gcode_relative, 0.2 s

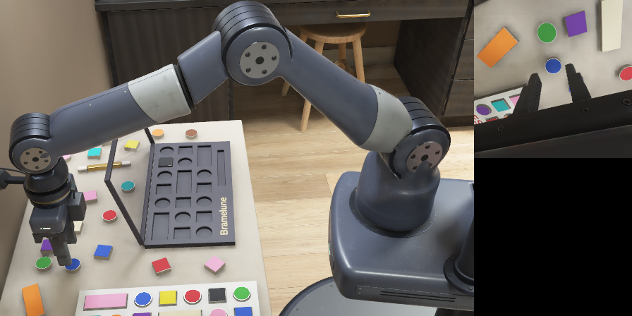R 623 227 52, 0 0 -100, 17 -99 0, 37. Base. Camera 252 829 781, 10 -76 -64, -99 -13 -1

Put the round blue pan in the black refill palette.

G91 G1 X-0.4 Y0.3 Z-4.0 A-0.3 B0.0 C0.0 S37.3
